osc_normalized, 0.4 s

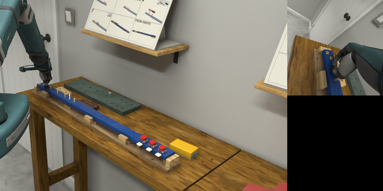R 66 679 917, 8 12 -99, -8 99 11, 0, tips 18 40 105, 20 50 106, 6 44 67. Base. Camera 486 -856 1547, 3 92 -39, 100 -1 5

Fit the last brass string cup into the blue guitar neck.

[-0.004, 0.005, 0.271, 0.000, 0.000, 0.000, 1.00, -0.001, 0.007, -0.001, 0.000, 0.000, 0.000, 0.001, 0.007, -0.016, 0.000, 0.000, 0.000]
